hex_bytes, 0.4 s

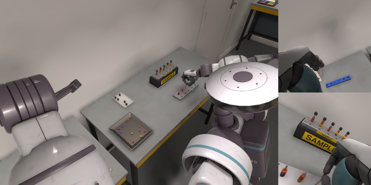R 367 1055 1185, -5 100 8, -55 -9 83, 0, tips 24 45 133, 27 70 136, 9 55 84. L -281 455 304, 0 100 0, 83 0 -56, 119, tips 21 14 152, 30 -130 154, 6 -130 154. Base. Camera 1130, -1 70 72, 100 2 0

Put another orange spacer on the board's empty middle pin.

8007E98D3800800800FFF800800800800800800800800800800800800800800800000800800800800800800800800800800800800
